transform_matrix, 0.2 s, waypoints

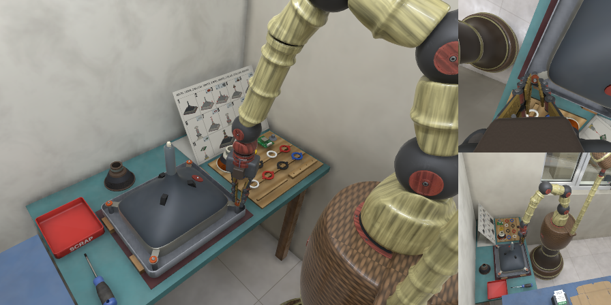R 457 10 70, 0 0 -100, 95 31 0, 15. Base. Camera 81 609 834, 45 -63 -63, -79 -61 5
matrix: -0.307 0.952 0.004 0.457 0.952 0.307 0.001 0.010 -0.001 0.004 -1.000 0.070; gripper: 0.015
base: 0.000 0.000 0.000

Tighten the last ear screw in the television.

matrix: -0.754 0.657 0.002 0.460 0.657 0.754 0.002 0.012 -0.001 0.003 -1.000 0.069
